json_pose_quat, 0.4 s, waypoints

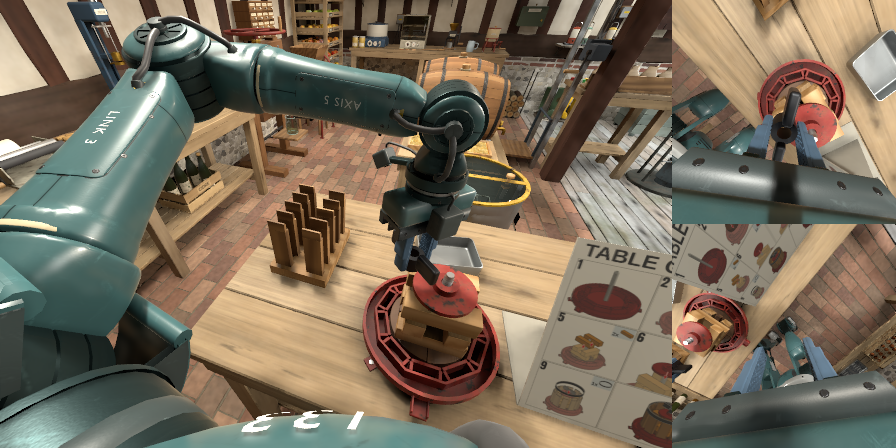R 297 -249 369, -1 -1 -100, -46 -89 1, 52. L 400 68 233, -1 0 -100, 78 -62 0, 31. Base. Head 29 40. Camera 104 40 530, 67 37 -64, 48 -88 0
{"right": {"position": [0.297, -0.249, 0.369], "rotation": [0.006, 0.971, -0.237, -0.003], "gripper": 0.052}, "left": {"position": [0.400, 0.068, 0.233], "rotation": [0.000, 0.900, 0.435, -0.006], "gripper": 0.031}, "base": [0.000, 0.000, 0.000], "head": [0.498, 0.701]}

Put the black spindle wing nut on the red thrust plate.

{"right": {"rotation": [0.006, 0.972, -0.234, -0.004]}, "left": {"position": [0.429, 0.006, 0.243], "rotation": [0.002, 0.836, 0.549, -0.003], "gripper": 0.000}, "head": [0.494, 0.700]}
